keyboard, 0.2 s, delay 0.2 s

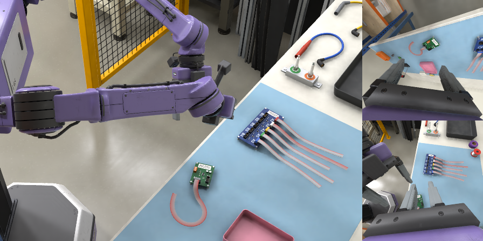R 139 954 925, 32 77 55, 93 -14 -34, 30. L 70 1012 971, 7 81 -59, 92 16 34, 90. Camera 1195, 3 73 68, 100 -4 0

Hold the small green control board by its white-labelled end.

R> a10 f9 s23 k10 q6 j3 L> d6 f5 s10 k2 e4 l4
